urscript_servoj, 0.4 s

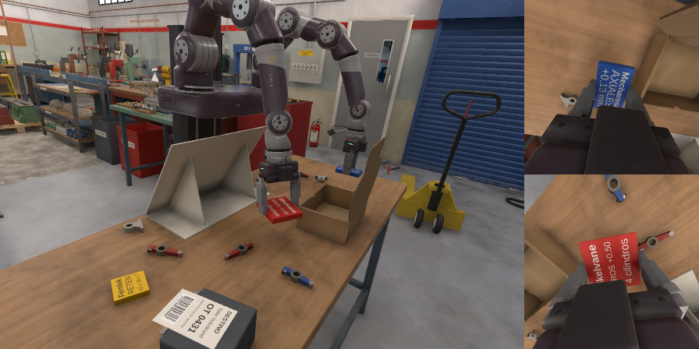R joints 1 18 78 69 -39 7 64, 407 -211 118, 17 -8 -98, -45 -89 -1, 91. L joints 4 33 59 64 0 23 0, 450 217 127, 1 0 -100, 7 -100 0, 54. Torso joints 847. Base. Camera 740 -794 463, -52 77 -36, 81 58 7
servoj([0.0169, 0.3189, 1.3532, 1.2054, -0.6793, 0.1196, 1.1163]) # right
rq_move(7) # right
servoj([0.0740, 0.5749, 1.0258, 1.1184, 0.0046, 0.4087, -0.0039]) # left
rq_move(109) # left
set_torso([0.847])
set_base([0.000, 0.000, 0.0000])

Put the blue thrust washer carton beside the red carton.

servoj([-0.2737, 0.4615, 1.1522, 1.2055, -0.5824, 0.1516, 1.0394]) # right
rq_move(38) # right
servoj([0.0745, 0.5739, 1.0261, 1.1191, 0.0066, 0.4086, -0.0061]) # left
rq_move(135) # left
set_base([0.000, 0.000, -0.0001])
